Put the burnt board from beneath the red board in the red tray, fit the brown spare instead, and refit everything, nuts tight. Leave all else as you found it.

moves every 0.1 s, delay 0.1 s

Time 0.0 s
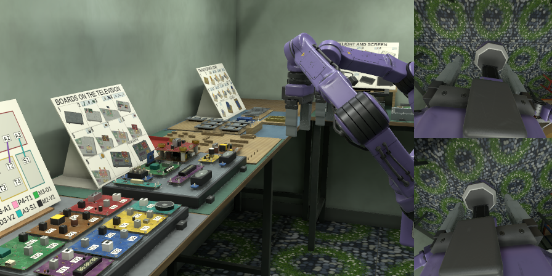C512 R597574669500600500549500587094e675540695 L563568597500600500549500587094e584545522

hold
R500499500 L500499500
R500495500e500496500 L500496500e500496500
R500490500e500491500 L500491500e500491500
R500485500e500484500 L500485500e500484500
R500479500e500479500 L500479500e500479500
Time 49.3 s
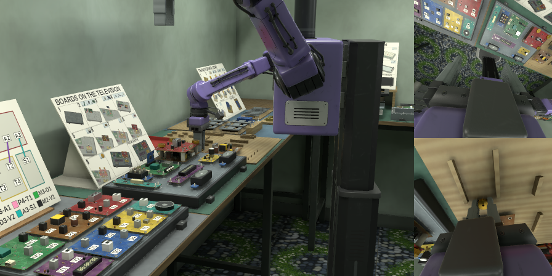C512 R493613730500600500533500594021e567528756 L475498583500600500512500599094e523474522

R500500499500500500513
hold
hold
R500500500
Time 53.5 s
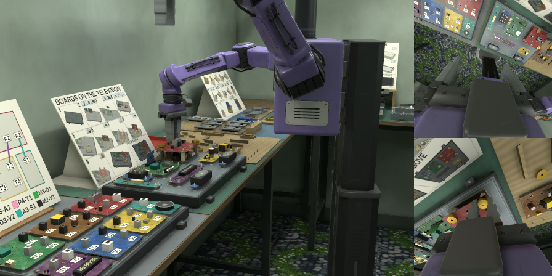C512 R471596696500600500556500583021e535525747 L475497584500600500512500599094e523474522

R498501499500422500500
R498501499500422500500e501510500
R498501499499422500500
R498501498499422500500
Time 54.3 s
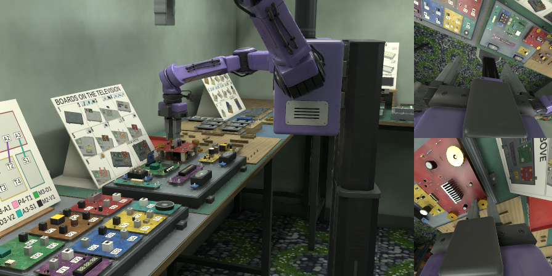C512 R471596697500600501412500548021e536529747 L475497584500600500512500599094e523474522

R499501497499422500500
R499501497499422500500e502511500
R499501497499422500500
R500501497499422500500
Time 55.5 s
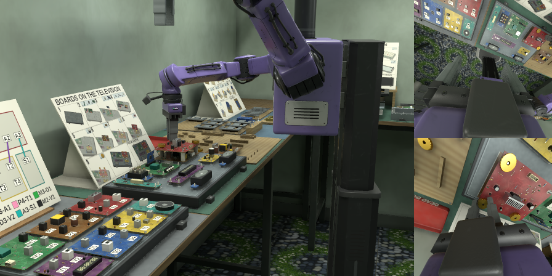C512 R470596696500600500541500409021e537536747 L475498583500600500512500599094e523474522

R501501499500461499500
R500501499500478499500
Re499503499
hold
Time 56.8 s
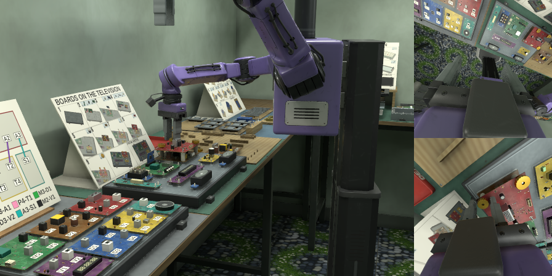C512 R470596696500600500576500435033e537537747 L475497583500600500512500599094e523474522

R500500500500543500500e501498501
R500500500500561500500
R500500500500573500500
R500500500500580500500e500494501
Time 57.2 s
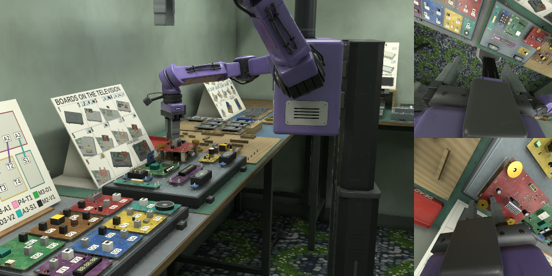C512 R470596696500600500540500408033e537536747 L475497583500600500512500599094e523474522

R500500500500582500500
R500500500500583500500
R500500500500583500500e500493501
R500500500501583500500
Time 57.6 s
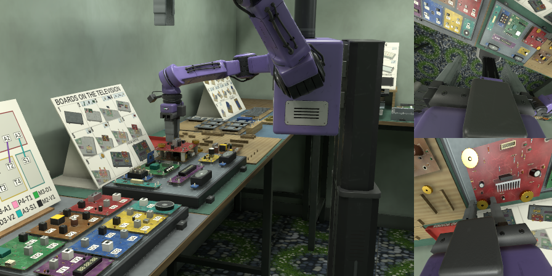C512 R470596696500600500454500411033e537534747 L475498583500600500512500599094e523474522

R500500500500583500500e499494500
R500500500500583500500
R500500500500583500500e499495500
R500499500500583500500
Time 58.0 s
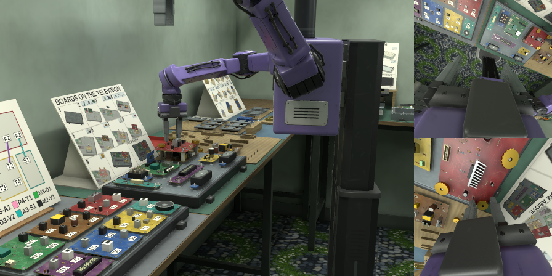C512 R470596696500600500402500480033e537532747 L475498583500600500512500599094e523474522

R501500498500583500500
R499500494500583500500e497493499
R499500497500583500500e499493500
R499500499500583500500
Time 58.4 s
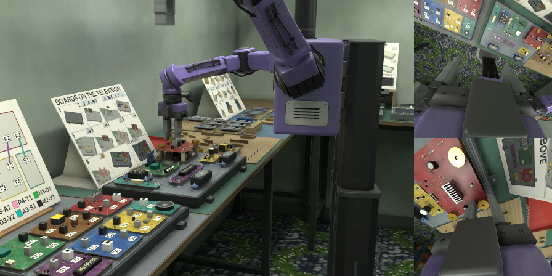C512 R471596696500600500423500564033e536529747 L475497583500600500512500599094e523474522

R500500501500583500500e499492500
R500500501500583500500
R500500500500583500500e499494499
R500500500500583500500
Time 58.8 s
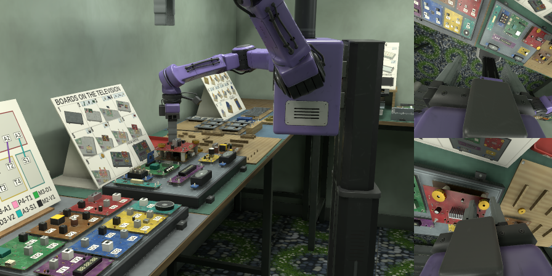C512 R470596696500600500502500600033e536527747 L475497584500600500512500599094e523474522

R500500500500583500500
R500500500500583501500e500491500
R500500500500578500500
R500500500500569500500e500495500
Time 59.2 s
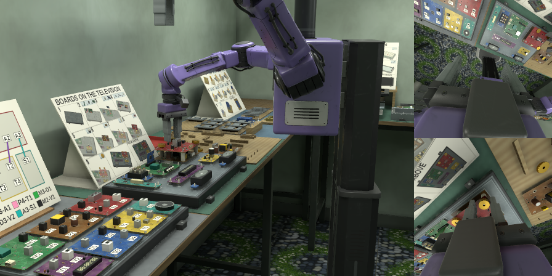C512 R470596696500600500580500561033e535524746 L475498583500600500512500599094e523474522

R500500500500552500500
R500500500500532500500
R501500499500515500467
hold
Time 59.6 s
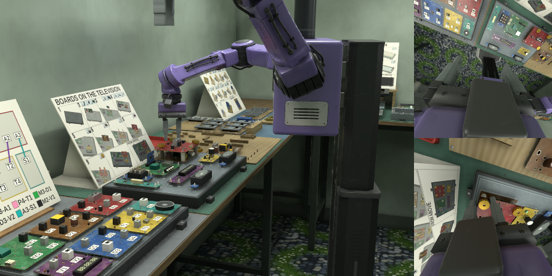C512 R470596696500600500600500510033e535522746 L474498584500600500512500599094e523474522

hold
hold
R499499498499491500500
R499499498499476500500
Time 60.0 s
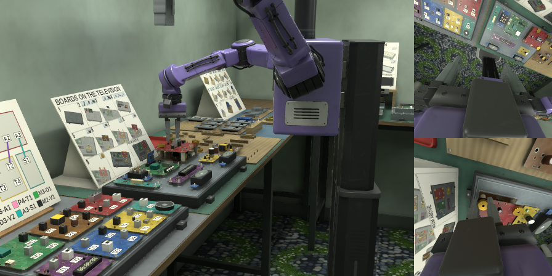C512 R471596697500600501600500508021e535522746 L475497584500600500512500599094e523474522

R499499498499457500500e501505501
R499499497499438500500
R500499497499426500500e501511502
R500499497499419500500
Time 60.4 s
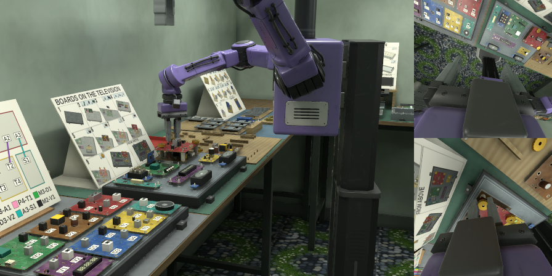C512 R470596697500600501587500550021e535523746 L475497584500600500512500599094e523474522

R500499498499417500500
R500499498499416500500e502510500
R500499498499416500500
R500499498500416500500
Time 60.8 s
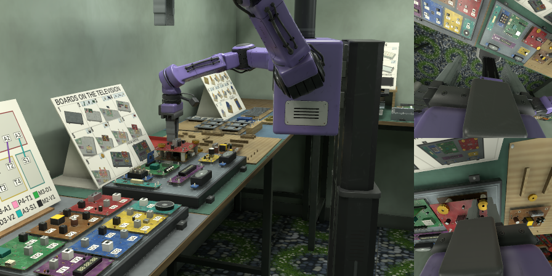C512 R470596696500600500517500599021e536526747 L475498584500600500512500599094e523474522

R500499498500416500500e501510500
R500499498500415500500
R500499499500415499500
R501500500500414499500e501509500
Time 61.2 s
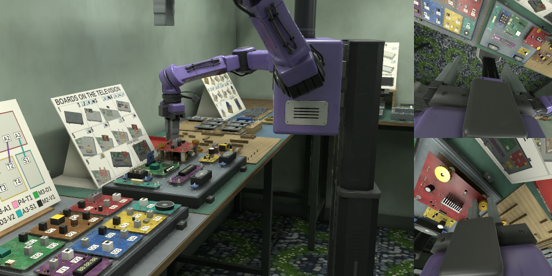C512 R470596696500600500434500575022e536528747 L474498583500600500512500599094e523474522

R501500500500416500500
R500500500500417500500
R500500501500417500500e500508499
R499500501500417500500
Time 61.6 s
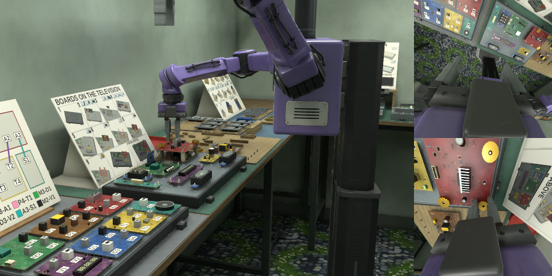C512 R471596696500600500400500493021e536531747 L475497583500600500512500599094e523474522

R499500501500417500500e502510500
R498500501500417500500
R498500500500417500500
R497500500500417500500e500508499
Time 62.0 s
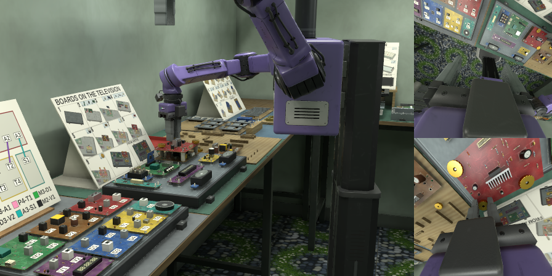C512 R471596696500600500443500418021e537533747 L475497583500600500512500599094e523474522

R497500500500417501500
R497500499500417501500e501510499
R497500499499422501500
R497500498499431500500
